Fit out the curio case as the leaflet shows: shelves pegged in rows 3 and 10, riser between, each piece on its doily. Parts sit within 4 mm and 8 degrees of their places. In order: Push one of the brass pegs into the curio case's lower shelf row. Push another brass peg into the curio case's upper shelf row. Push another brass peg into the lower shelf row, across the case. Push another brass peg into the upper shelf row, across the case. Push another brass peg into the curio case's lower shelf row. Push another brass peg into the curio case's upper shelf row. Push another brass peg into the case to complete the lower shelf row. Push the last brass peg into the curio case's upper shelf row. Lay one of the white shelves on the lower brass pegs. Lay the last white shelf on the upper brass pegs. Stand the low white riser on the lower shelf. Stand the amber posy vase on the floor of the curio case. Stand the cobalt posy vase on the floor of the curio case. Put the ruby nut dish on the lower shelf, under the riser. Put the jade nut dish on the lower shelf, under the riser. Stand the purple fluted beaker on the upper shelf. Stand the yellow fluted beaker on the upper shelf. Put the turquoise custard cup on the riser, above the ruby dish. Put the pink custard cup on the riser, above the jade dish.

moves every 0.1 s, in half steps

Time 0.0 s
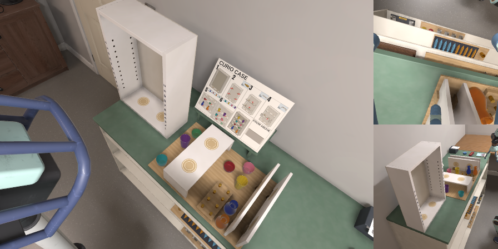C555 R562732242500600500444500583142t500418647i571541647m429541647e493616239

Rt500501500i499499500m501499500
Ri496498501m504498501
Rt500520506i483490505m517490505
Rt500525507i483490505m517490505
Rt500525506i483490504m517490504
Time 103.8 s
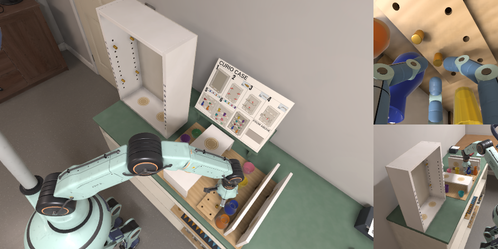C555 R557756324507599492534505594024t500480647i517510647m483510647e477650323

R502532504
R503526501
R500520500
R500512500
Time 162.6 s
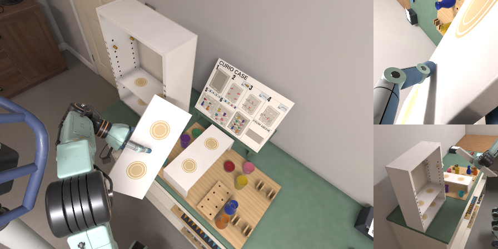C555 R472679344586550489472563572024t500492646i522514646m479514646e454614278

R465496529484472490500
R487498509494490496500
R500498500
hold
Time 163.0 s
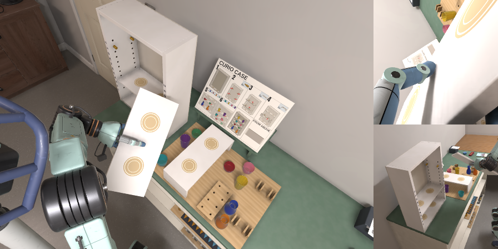C555 R468678348589546496467570563024t500492646i522514646m479515646e451615280

hold
hold
R488514517497488495500
R479532538492476488500
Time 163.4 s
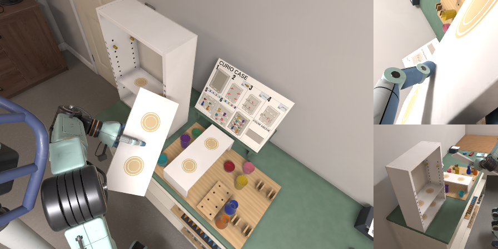C555 R467680349589545499465571562024t500492646i522514646m479515646e450616281

R468542557486468485500
R463544564484462481500
R459536566483458480500
R459528566482456478500
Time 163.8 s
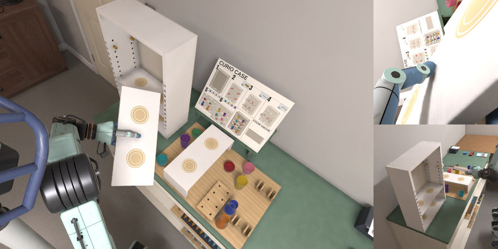C555 R460689363592534519462582543024t500492646i522514646m479515646e443621290

R459518566481458476500
R458508564480460474500
R459500561479460472500
R461494560479460472500
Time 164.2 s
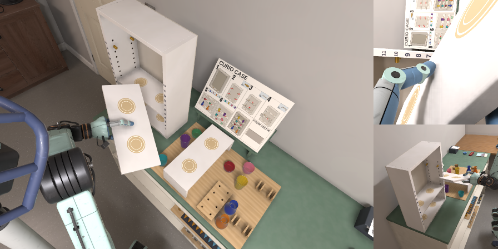C555 R450691378588521542469594518024t500492646i522514646m479515646e437626296

R461488560481462472500
R461484560480462470500
R461480560479462468500
R462476558481464467500
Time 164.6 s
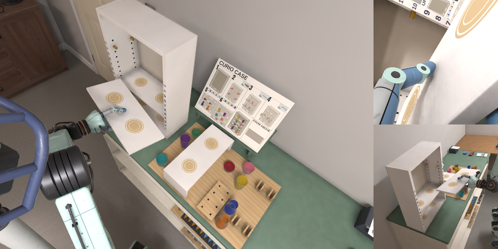C555 R442689390579511561486599499024t500492646i522514646m479515646e435628298

R464476557483466466500
R464476557482466464500
R466478556483468466500
R466480557485470467500
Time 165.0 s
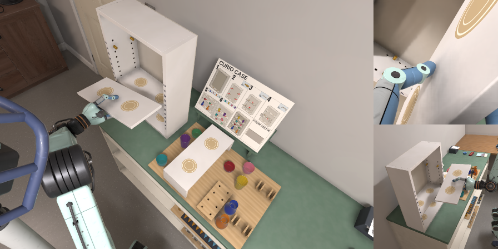C555 R432684405561503579517597484024t500492646i522514646m479515646e435629300

R466488557489476474500
R470496556493484481500
R475502548
R482506540498496496500
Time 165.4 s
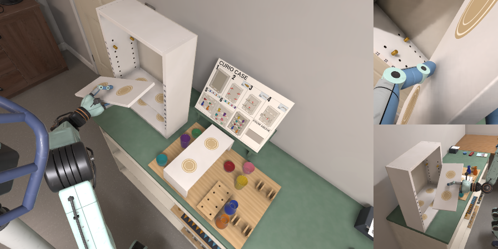C555 R425683417551500586534592481024t500492646i522514646m479515646e434633304

R491504522
R498498505
hold
hold
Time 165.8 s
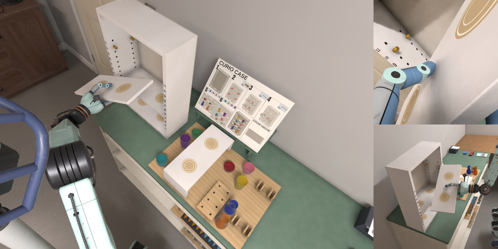C555 R424684420550500587534592480024t500492646i522514646m479515646e433635306

hold
R500498500
R504486503504502503500
R508468507507506505500
R514450511511510508500
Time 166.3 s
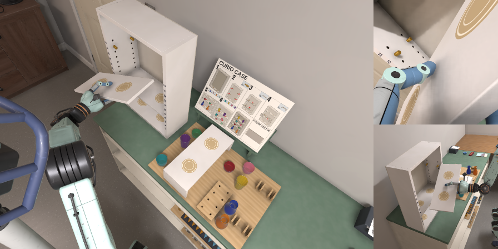C555 R425681421552499586532593482024t500492646i522514646m479515646e433635306

R518434513513514512500
R522426516514516513500
R522428518515516512500
R525440523513514509500
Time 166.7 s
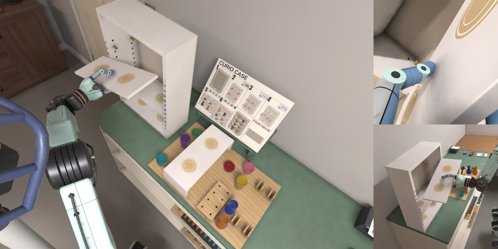C555 R430666424561496579521597489024t500492646i522514646m479515646e433635306

R527456527510510506500
R532474531505504504500
R534488536504502503500
R541494542
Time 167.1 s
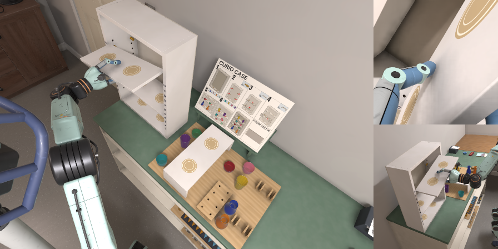C555 R437660432566495575517598492024t500492646i522514646m479515646e434638310

R543498550
R550498553
R553498556
R550500555503498501500
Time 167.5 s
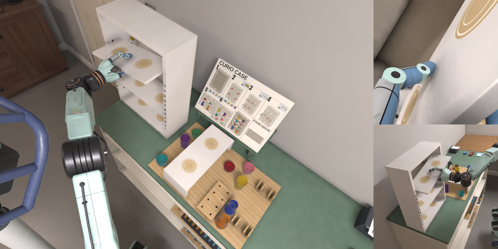C555 R446660442566495575517598492024t500492646i522514646m479515646e437645317

R546506551504498503500
R539512541505498506500
R531518534509498509500
R523522528512500510500
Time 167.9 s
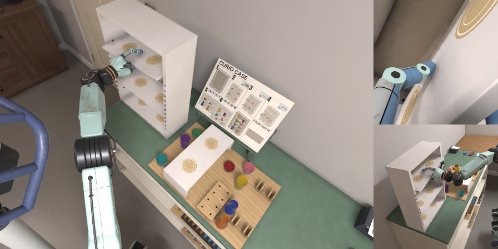C555 R456663453565495575512599496024t500492646i522514646m479515646e440654323

R521524523513500512500
R520524521510500511500
R519518520508500507500
R515512517505500506500
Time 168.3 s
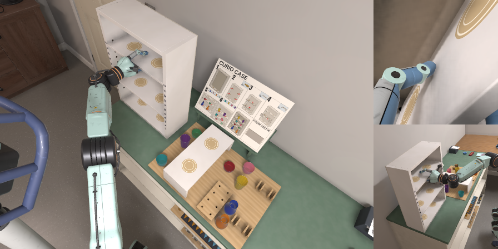C555 R460668458566494575504600504024t500492646i522514646m479515646e441661328

R511506512
R508502507
hold
R503498501
